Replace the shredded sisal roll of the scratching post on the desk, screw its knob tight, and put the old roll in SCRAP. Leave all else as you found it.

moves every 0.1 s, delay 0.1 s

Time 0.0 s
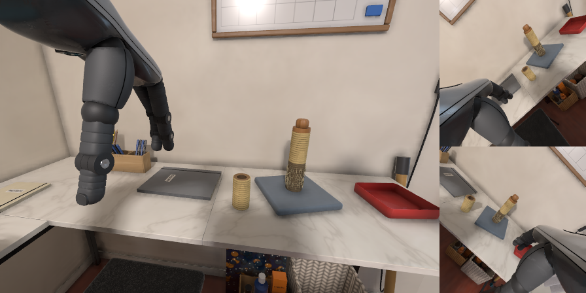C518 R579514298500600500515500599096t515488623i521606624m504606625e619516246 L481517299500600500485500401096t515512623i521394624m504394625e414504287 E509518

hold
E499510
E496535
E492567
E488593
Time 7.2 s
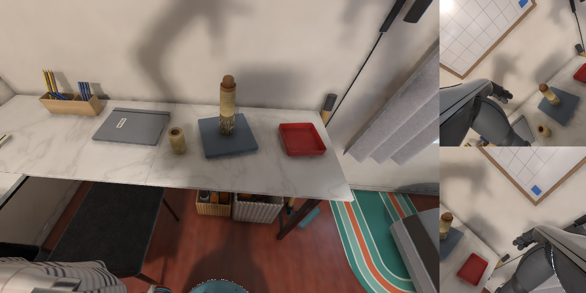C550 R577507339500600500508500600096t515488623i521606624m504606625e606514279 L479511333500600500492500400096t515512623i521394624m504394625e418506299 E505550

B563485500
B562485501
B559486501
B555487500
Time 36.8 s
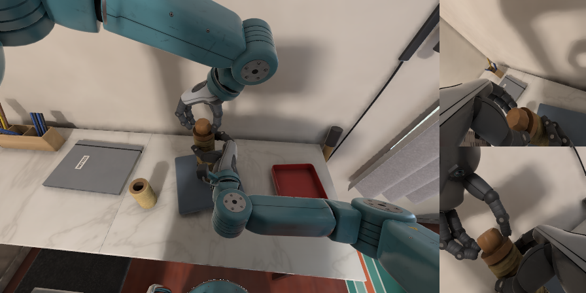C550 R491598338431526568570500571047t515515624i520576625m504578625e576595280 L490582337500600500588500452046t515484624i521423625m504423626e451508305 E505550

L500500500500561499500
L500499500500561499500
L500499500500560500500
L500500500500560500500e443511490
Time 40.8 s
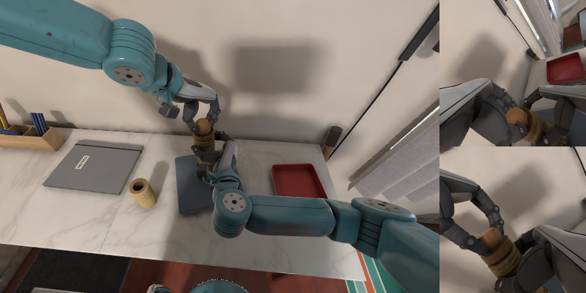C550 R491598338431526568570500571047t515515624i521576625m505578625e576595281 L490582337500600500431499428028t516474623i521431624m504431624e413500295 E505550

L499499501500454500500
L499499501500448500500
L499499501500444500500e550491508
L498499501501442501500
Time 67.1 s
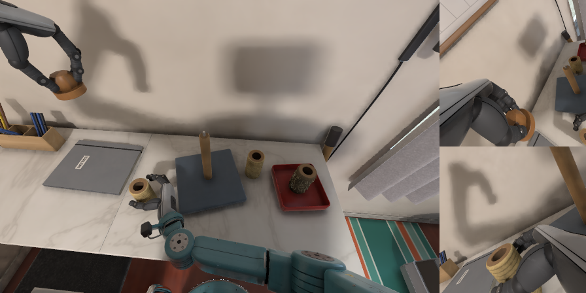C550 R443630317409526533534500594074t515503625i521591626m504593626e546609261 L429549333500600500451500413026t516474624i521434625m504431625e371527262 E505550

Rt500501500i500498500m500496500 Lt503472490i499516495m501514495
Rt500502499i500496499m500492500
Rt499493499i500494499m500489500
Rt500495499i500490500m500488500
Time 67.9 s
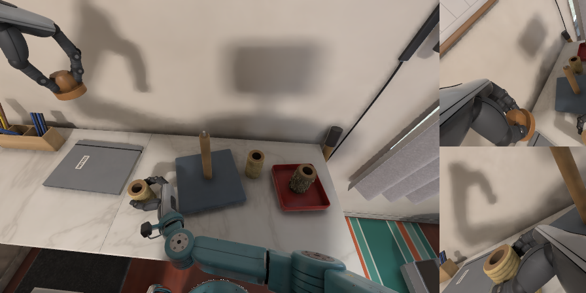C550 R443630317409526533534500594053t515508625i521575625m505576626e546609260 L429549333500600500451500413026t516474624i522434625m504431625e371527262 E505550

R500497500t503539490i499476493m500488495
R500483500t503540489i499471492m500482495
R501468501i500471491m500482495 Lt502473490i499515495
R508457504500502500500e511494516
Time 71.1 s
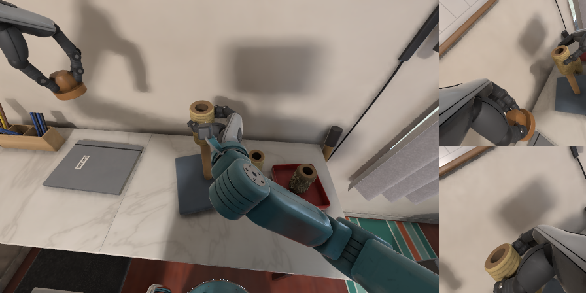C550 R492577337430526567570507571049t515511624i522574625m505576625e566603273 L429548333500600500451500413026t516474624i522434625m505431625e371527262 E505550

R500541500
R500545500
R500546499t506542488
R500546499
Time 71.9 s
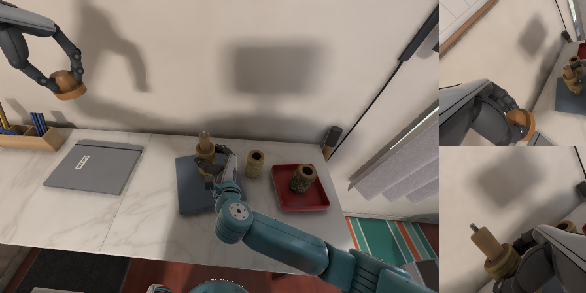C550 R492614337430526567570506571049t516511625i523574625m505576625e573609260 L429549333500600500451500413026t516474624i522434625m505431625e371527262 E505550

R500527500
R500518500
R500509500
hold
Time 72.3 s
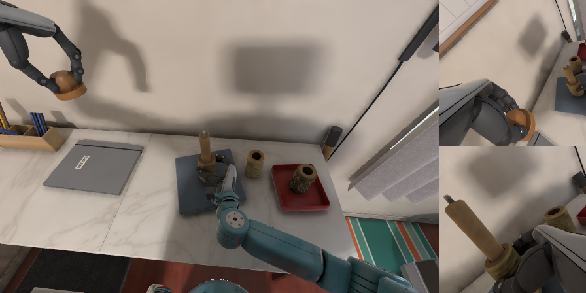C550 R492625337430526567570506571049t516511625i523574625m505576625e572611257 L429549333500600500451500413026t516474624i522434625m505431625e371527262 E505550

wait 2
Rt502522497i498486497m500492498
Rt501500500i500499500m500499500
Rt500499500i500501500m500501500
Rt500499500i501502500m500502500
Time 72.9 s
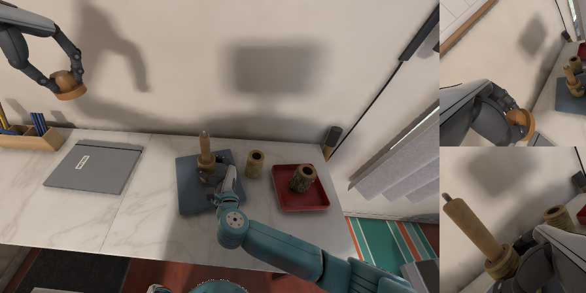C550 R492625337430526567570507571051t516509625i522575625m505576625e572611257 L429549333500600500451500413026t516474624i522434625m505431625e371527262 E505550

Rt501499500i500502500m500502500
Rt501498500i500502500m500503500
Rt501495500i500508500m500508500
R500501500t500492500i499513500m499513500
Rt499495500m499510500
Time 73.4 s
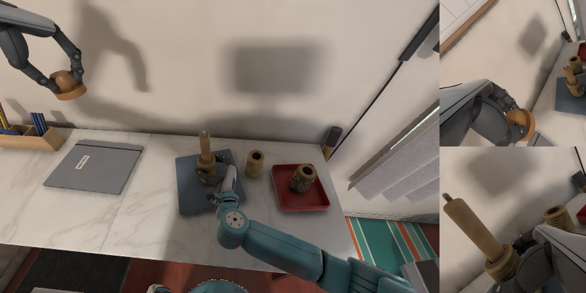C550 R492625337430526567570507571062t516505625i523581625m505583625e572611257 L429549333500600500451500413026t516474624i522434625m505431625e371527262 E505550

Rt499498500i499507500
Rt499501500
hold
R506498494t500495500i500506500m500507500
R516496484t500490500i500510500m500511500
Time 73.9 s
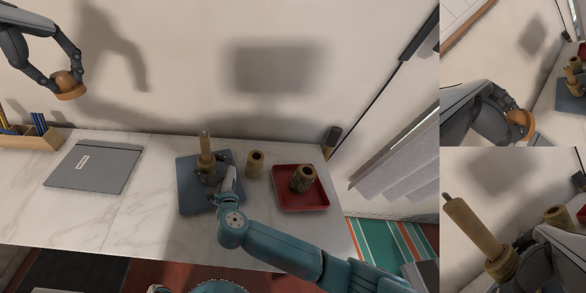C550 R492625337430526567570507571073t515502625i522591625m504590625e572611257 L429549333500600500451500413026t516474624i522434625m505431625e371527262 E505550

R527496475500502500500e527500484
R533496469500506499500
R532498469501510499500
R527501473501515499500
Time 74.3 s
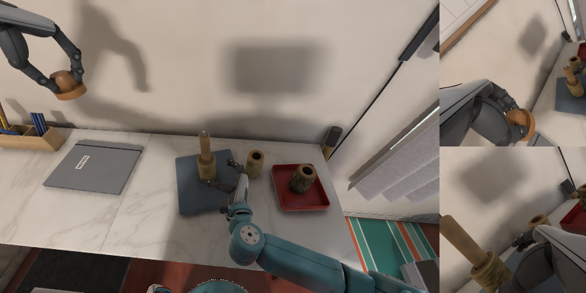C550 R502623328433527569573507568093t515492624i522601625m504601625e581611250 L429549333500600500451500413026t516474624i522434625m505431625e371527262 E505550

R524504480501518499500
R522504486501518498500 Lt501473490m500514494
R523504492501518498500
R524504499502519499500e488504494
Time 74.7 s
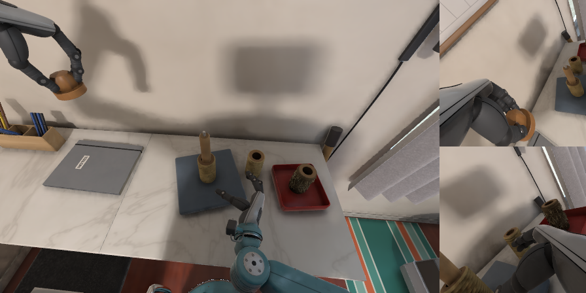C550 R514624319451527583587504550094t515492624i522601625m504601625e581614240 L429549333500600500451500413026t516474624i522434625m504431625e371527262 E505550

R525505506502519499500
R526504513501518498500
R526504516500517498500
R524504516501515499500
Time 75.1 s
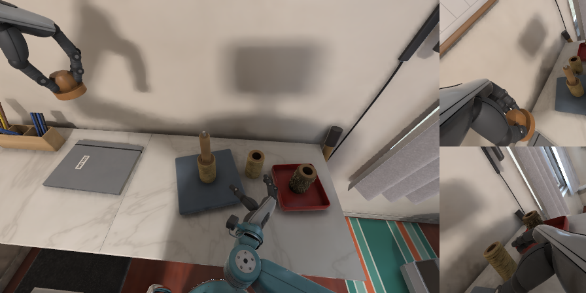C550 R525626321475526593597501525094t515492624i522601625m504601625e575615238 L429549333500600500451500413026t516474624i522434625m504431625e371527262 E505550

R517503512501511499500
hold
R501500501500502500500
hold
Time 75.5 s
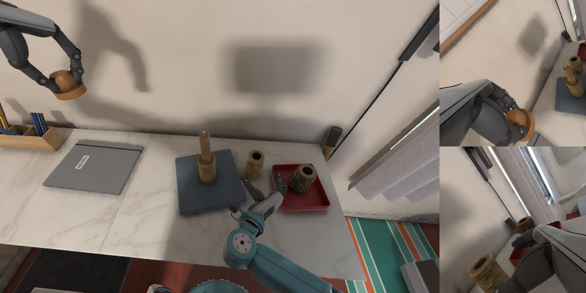C550 R533627326491526596600500510094t515492624i522601625m504601625e572616240 L429549333500600500451500413026t516474624i522434625m504431625e371527262 E505550

hold
R500502511
R499504523t500502500i500497500m500498500e495498517
R498505531t500504500i500495500m500495500e492496522
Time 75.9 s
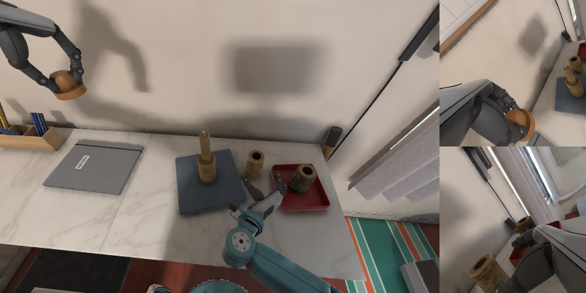C550 R533628328491525596600500509094t515492624i522601625m504601625e571616242 L429549333500600500451500413026t516474624i522434625m504431625e371527262 E505550

R497506533t500504500e490496522
R498505528t500504500i500496500m500495500
R498503521t500504500i500497500m500495500
R499501512m500499500
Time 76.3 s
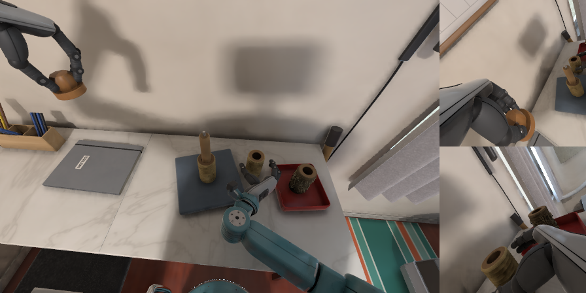C550 R532630341492525596600500509084t515497625i521595626m504596625e567614250 L429548333500600500451500413026t516474624i522434625m504431625e371527262 E505550

Rt500515501i499490501m500495500
Rt500501500i500499500m500499500
Rt500511500i500493500m500495499
Rt500496499i500502499m500498500
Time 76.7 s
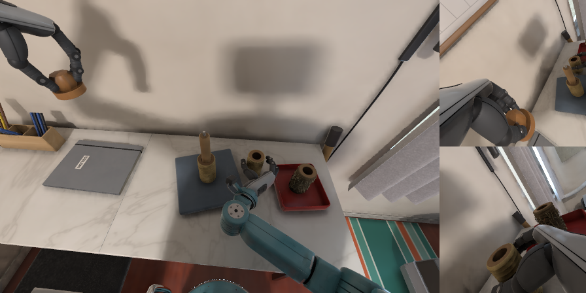C550 R532630344491525596600500509069t515506625i521588626m504592625e566613252 L429548333500600500451500413026t516474624i522434625m504431625e371527262 E505550

Rt500503499i500496499m500493500
Rt500506500i500492500m500489501
Rt500511500i500488500m500488500
Rt500511500i500487500m500488500
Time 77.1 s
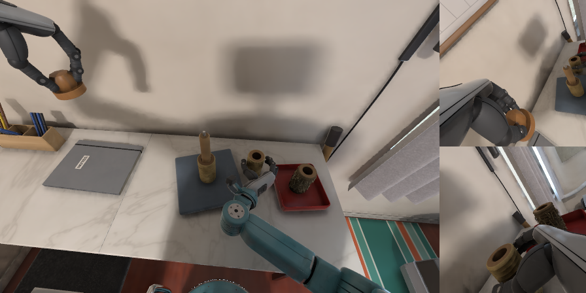C550 R532630344491526596600500509062t515508624i521585625m504585625e566613252 L429548333500600500451500413026t516474624i522434625m504431625e371527262 E505550

Rt500500499i500494500m500495500
Rt501515498i500492499m500496499
Rt503532493i499484496m500492497
Rt504541489i499479494m500489496
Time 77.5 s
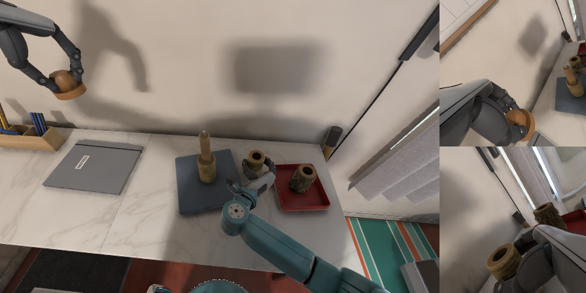C550 R532630344491526596600500509051t515512624i521576626m504578626e566613252 L429548333500600500451500413026t516474624i522434625m504431625e371527262 E505550

R500497500t503538489i499478494
R500483500t503540488i499473493m500483496 Lt500472490
R499467500500499500500
R495455499500497500500e506497507
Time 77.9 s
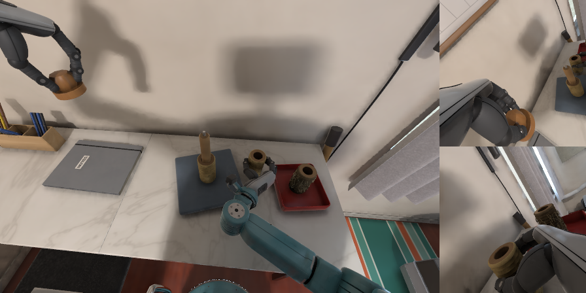C550 R532627344491526596600500509047t516515624i521577625m504578625e566613252 L429548333500600500451500413026t515474624i522434625m504431625e371527262 E505550

R490449498500495500500e505495510
R485446498500492500500e502495511
R483446498500491500500e499495513
R482446497501491500500e496494516
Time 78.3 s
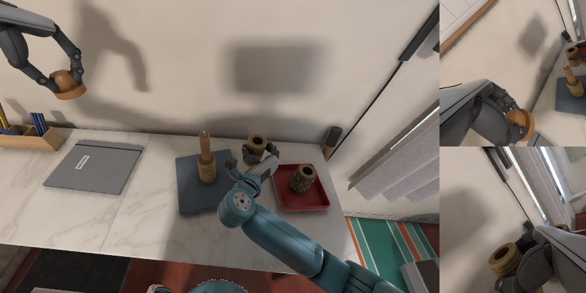C550 R528607343484526595599500516046t516515624i520576625m504577625e568612256 L429549333500600500451500413026t514474624i522434625m504431625e371527262 E505550

R482446497501491500500
R481446497500490500500
R481447497500489500500
R477449497501487500500e486487524
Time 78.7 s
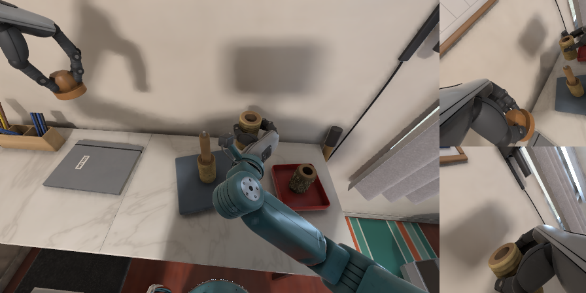C550 R519584342471526592595500530046t516515624i520576625m504577625e564609263 L429549333500600500451500413026t514474624i522434625m504431625e371527262 E505550

R473453496501486500500e485485525 Lt503472490m501515494
R468464495500483500500
R465477494500481500500t502540487i500475493m501485496
R464489495501481500500
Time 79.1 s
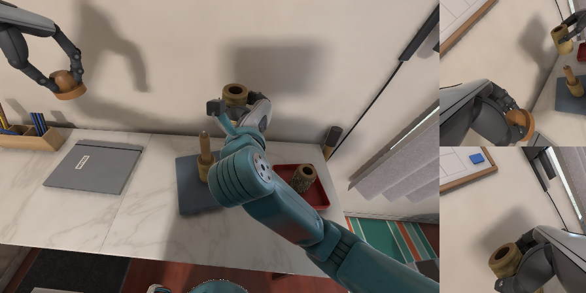C550 R507565340452526584587500549046t516515624i520576625m504577625e558603272 L429549333500600500451500413026t515474624i522434625m504431625e371527262 E505550

R466499495501482500500
R475511496500487500500
R487518498500492500500
R495514499
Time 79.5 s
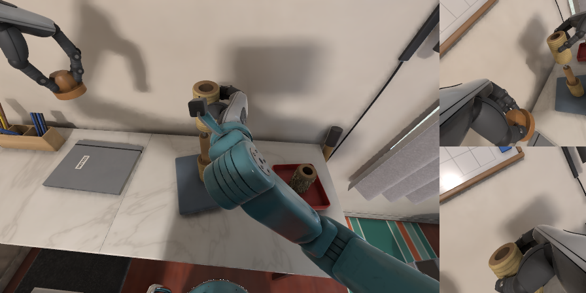C550 R493564337434526570572499569046t515515624i521576625m504577625e557603273 L429549333500600500451500413026t515474624i522434625m504431625e371527262 E505550

hold
R500501500
hold
R500501500499500500500 L502500500500499501500
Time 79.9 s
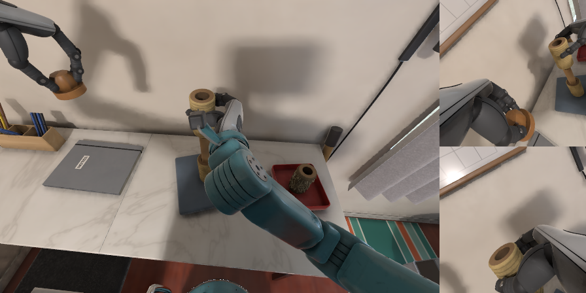C550 R491567337431526568570499571046t514515624i521576625m504577625e558604271 L429549333500600500451500413026t515474624i522434625m504431625e371527262 E505550

R499504501498500500500 L513503501500489501500
R498508502498500499500 L526507502500478501500e510481514
R499511502498500499500 L534509503500471501500e518471522
R500512501 L537509504500468501500
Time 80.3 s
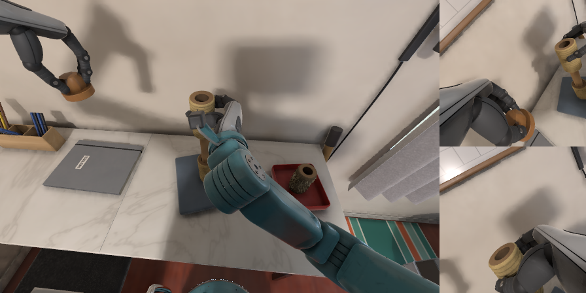C550 R491569338431528567570501571046t514515624i521576625m504577625e558604271 L434550333499600500465499406026t515474624i522434625m504431625e373523265 E505550

R500513501 L538510504500467501500
R500513500 L539510504500467501500
R500518500e509504494 L539510503500467501500e553464537
R500525500e511505492 L539510503501467501500e560468535
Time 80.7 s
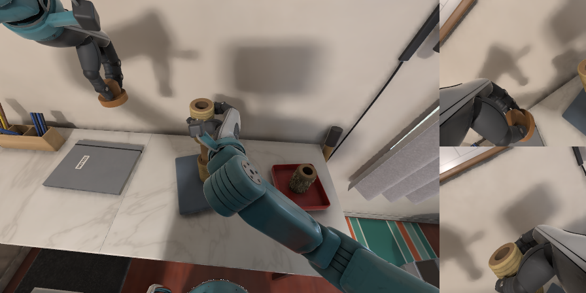C550 R491575338432529567570501571046t514515624i521576625m504577625e560606268 L450554335497600498512499401026t515474624i522434625m504431625e387508280 E505550

R500532500 L538509504501467501500e564476532
R500537499 L538510504500467501500e566484529
R500534500t504540487 L538510504500467501500
R501528500 L538510503500467501500
